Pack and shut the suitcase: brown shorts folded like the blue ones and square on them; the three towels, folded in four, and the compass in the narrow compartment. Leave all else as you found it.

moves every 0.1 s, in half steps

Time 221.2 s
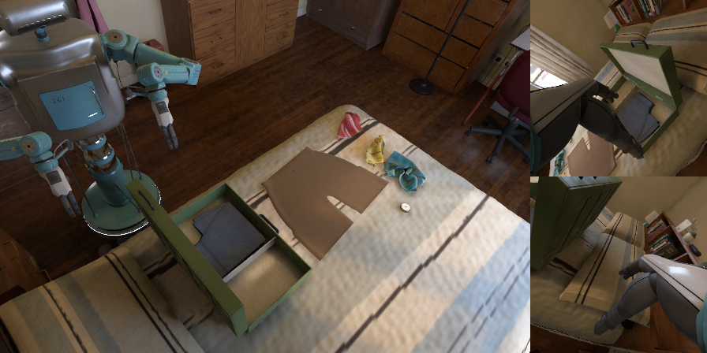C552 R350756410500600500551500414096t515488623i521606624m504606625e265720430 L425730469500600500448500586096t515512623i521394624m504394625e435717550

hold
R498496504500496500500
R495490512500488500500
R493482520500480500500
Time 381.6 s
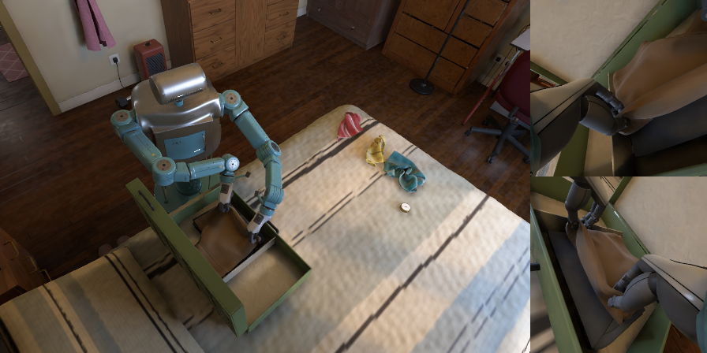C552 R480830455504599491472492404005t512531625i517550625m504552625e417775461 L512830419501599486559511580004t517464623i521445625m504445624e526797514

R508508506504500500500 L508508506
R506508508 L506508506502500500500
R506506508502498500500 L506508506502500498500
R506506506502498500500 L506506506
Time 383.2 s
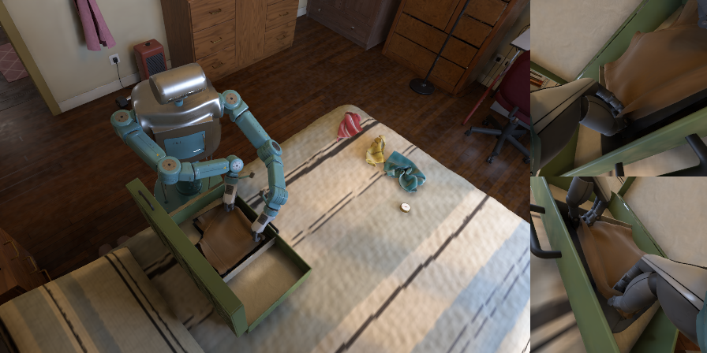C552 R485837460505600497472499404005t512531625i517550625m504551625e420779466 L516836425502600493561505579004t517464623i521445625m504445624e527797516

R506510506e500516506 L506512506
L506512504
R500498500m501494497 L500500498500500500500m500505499
R498498498
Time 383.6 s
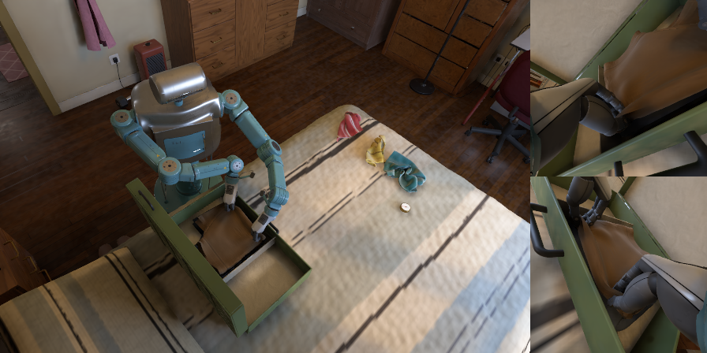C552 R485837460505600498472499404005t513531625i517550625m504551625e420781467 L517836425501600493562505579004t517464624i521445625m504445624e527797515

R500500498500500500500
R500502500 Lt500482494m501505498
hold
Li499512495
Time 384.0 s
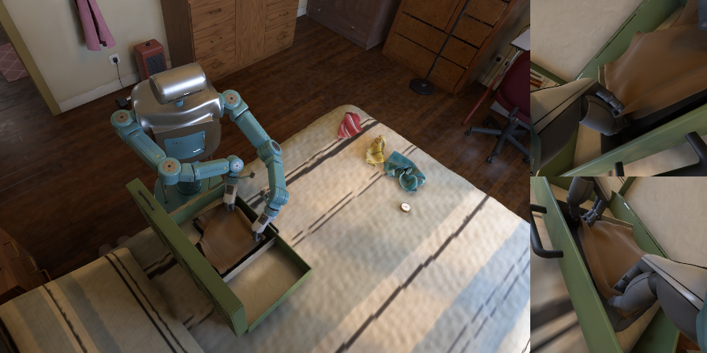C552 R485837460505600497472499404005t513531625i517550625m504551625e420781467 L517836425501600493562505579004t517464624i521445625m504445624e527797515

L500502500500498498500t496506500i499495500m500495499
hold
L502504500500500500500m500495499
L502502500i500495500m500494501
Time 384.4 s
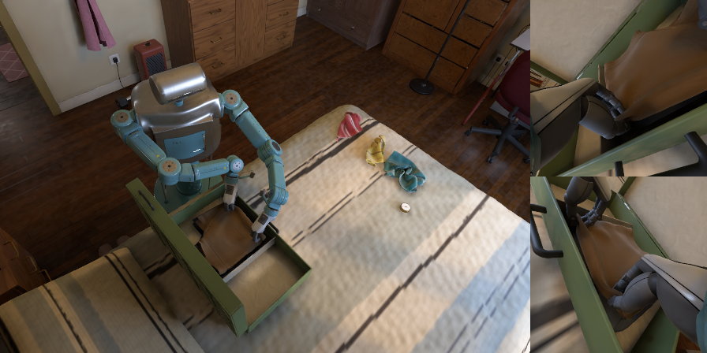C552 R485837460505600497472499404005t513531625i517550625m504551625e420781466 L517836425502600493561505579015t514471624i521441624m504440623e527797516

Li500495500m500493501
Li500494500m500493501
Li500493501m500493501
Li500492501m500492501
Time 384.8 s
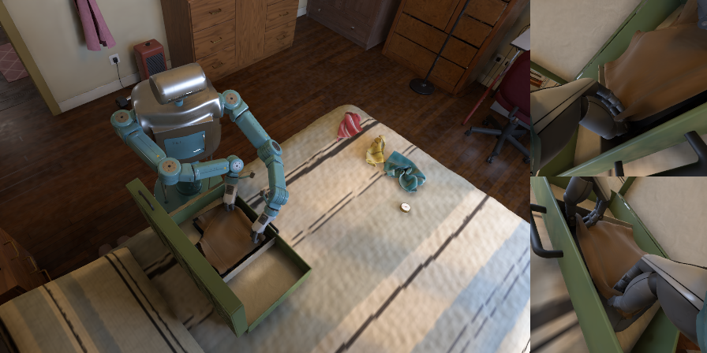C552 R485837460505600498472499404005t513531625i517550625m504551625e420781466 L517836425502600493561504579022t513471624i521435624m504432624e527797516

Li500492501m500492501
Li500492501
Li501493500
hold
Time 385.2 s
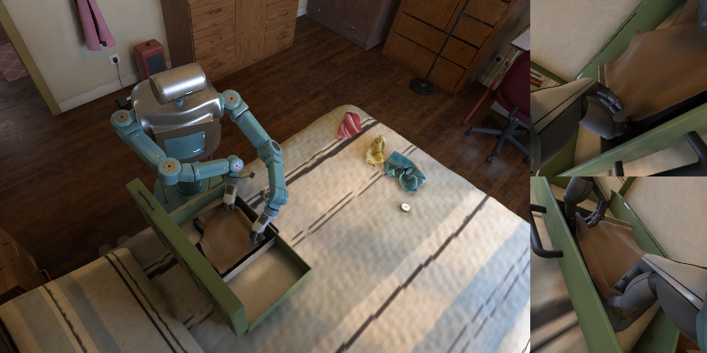C552 R485837460505600498472499404005t513531625i517550625m504551625e420781466 L517836425502600493561505579030t513471624i521427625m504425625e527797516

hold
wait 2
Rt500498499i501505501m500505500
hold
Ri501505501m500505500
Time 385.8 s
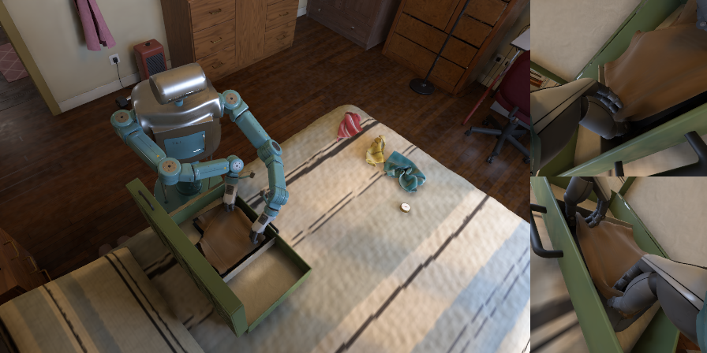C552 R485837460505600498472499404008t513529625i518553626m504553624e420781467 L517836425502600493561505579031t513471624i521425625m504425625e527797516

R500500500t500501500i502505501m500505500
Rt500501500i502505501m500505500
Ri502505501m500505500
Ri501505501m500505500
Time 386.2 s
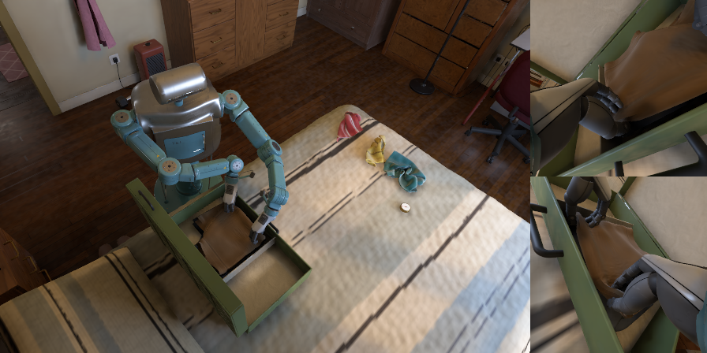C552 R485837460505600498472499404015t513529625i520558627m504559624e420781467 L517836425502600493561505579031t513471624i521425625m504425625e527797516

Ri500505500m500506500
Ri500505500m500506500
Ri500505500m500507501
Ri500505500m500507501
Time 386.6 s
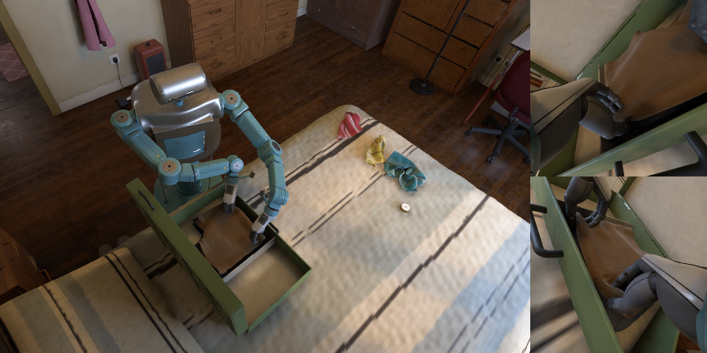C552 R485837460505600498472499404021t513529624i520563627m504567624e420781466 L517836425502600493561505579031t513471624i521425625m504425625e527797516

Ri500505500m500508501
Ri500505500
Ri500505500
Ri501505500m500502500
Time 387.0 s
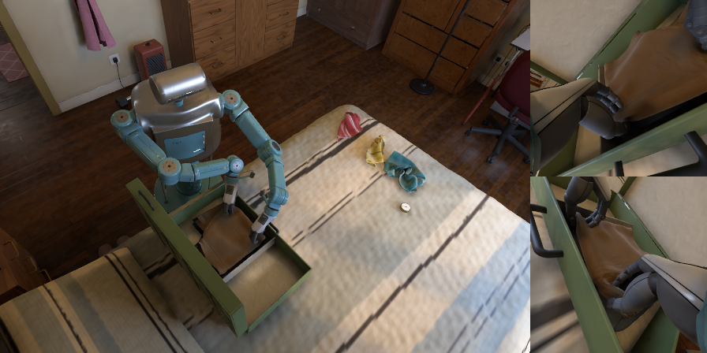C552 R485837460505600498472499404027t513529624i520568627m504574625e420781466 L517836425502600493561505579031t513471624i521425625m504425625e527797516

Ri501505500
Ri501505499
Ri500505499
R500494500500498500500 L498494500
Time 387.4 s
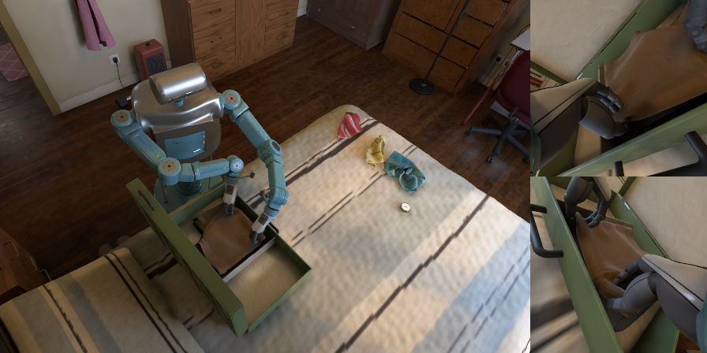C552 R485837460505600498472499404029t513529624i521572626m504575625e420781466 L517836425502600493561505579031t513471624i521425625m504425625e527797516

R498480498 L496480498500498500500
R496462496502498500500 L496464496
R496446496502496500500 L496448496502496500500
R492440496502492502500e491462482 L498440500502494500500
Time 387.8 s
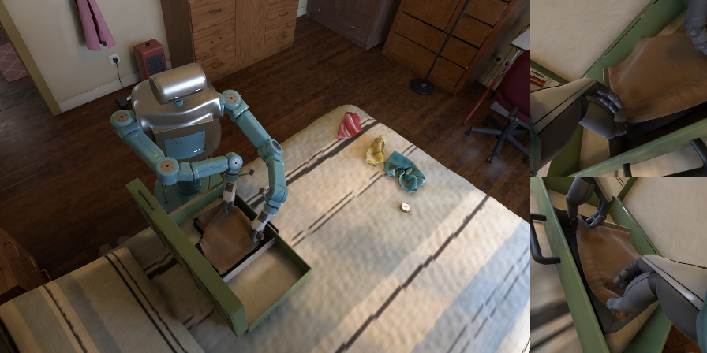C552 R485830459505600498474500403031t513529624i521575626m504575625e419778464 L516830424502600493560504580031t513471624i522425625m504425625e528795515

R486440495502488502500e483458475 L502440510502492500500
R482452495500488500500e479458475 L505454516502492500500
R490474498500492500500 L504476510
hold
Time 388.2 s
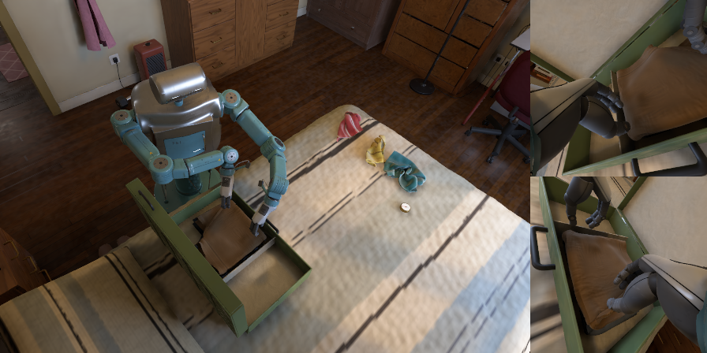C552 R482820459505600499481500402031t513529624i521575626m504575625e416770460 L516820427502600494556503583031t513471624i522425625m504425625e530792516

R500502500 L502502500
hold
Rt501497500i500497500m500497500 Lt501503500i500503500m500503500
R494492500500496500500t502488500i500501500m500502500 L502492506500496500500t502513500i500498500m500498500
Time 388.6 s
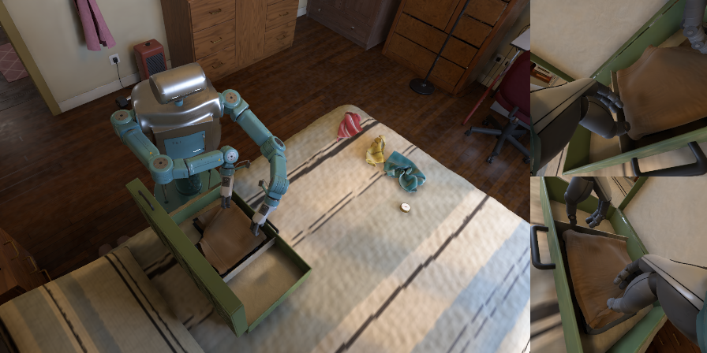C552 R482820459505600499482500402031t513529624i521575626m504575625e416770460 L517820427502600495556503583031t513471624i522425625m504425625e530792516

R484478499500490500500t502487500i500503500m500503500e483468483 L507480516500492500500m500497500
R472462499500482502500e467454472 L515464529502486500500m500496500
R462450498500476502500e458450468 L522450537502480502500t500504500
R458446498500472502500t500499500e448440467 L524444541502476502500
